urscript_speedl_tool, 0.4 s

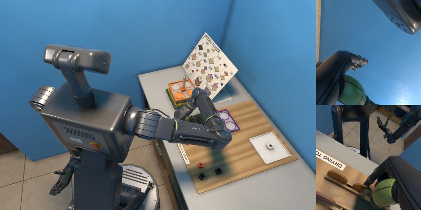R 126 1002 662, 6 98 -17, -95 0 -32, 0, tips 15 39 125, 16 56 125, 7 43 74, -10 40 66, -22 39 60. L -579 1153 402, -33 -75 -57, 8 -62 78, 96, tips 15 12 123, 21 -106 124, 4 -106 125, -13 -107 122, -28 -104 102. Base. Camera 1854, -1 77 64, 100 1 0

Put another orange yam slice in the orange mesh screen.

speedl(in_tool([0.009, 0.001, -0.048, 0.00, 0.00, 0.00]), a=5) # right
rq_move(253) # right
set_thumb([0.000, 0.018, -0.002]) # right
set_index([0.003, -0.017, -0.001]) # right
set_middle([0.000, 0.000, -0.003]) # right
set_ring([0.000, 0.000, 0.000]) # right
set_little([0.002, 0.000, -0.003]) # right
speedl(in_tool([0.000, 0.000, 0.000, 0.00, 0.00, 0.00]), a=5) # left
rq_move(0) # left
set_thumb([0.000, 0.000, 0.000]) # left
set_index([0.000, 0.000, 0.000]) # left
set_middle([0.000, 0.000, 0.000]) # left
set_ring([0.000, 0.000, 0.000]) # left
set_little([0.000, 0.000, 0.000]) # left
set_base([0.000, 0.000, 0.000])
